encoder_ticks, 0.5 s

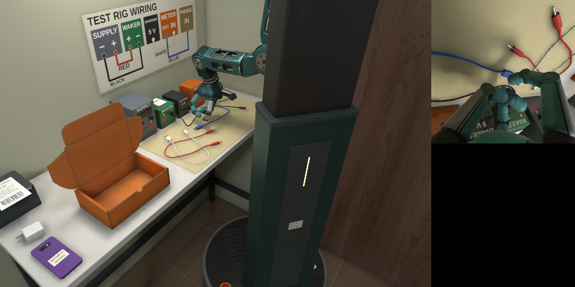R joints -39 -3 89 -19 -91 -77, 288 186 34, -16 30 -94, -42 84 34, 27, tips 0 30 106, 16 9 137, -16 9 137. Torso joints 817. Base. Camera -744 390 641, 80 -20 -57, -24 -97 -1
1601,2015,3062,1826,1012,1175,27,0,30,106,16,9,137,-16,9,137,817,0,0,2048

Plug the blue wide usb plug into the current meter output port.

1541,2047,2944,1762,1046,1263,26,0,29,103,15,9,137,-16,9,137,817,0,0,2048
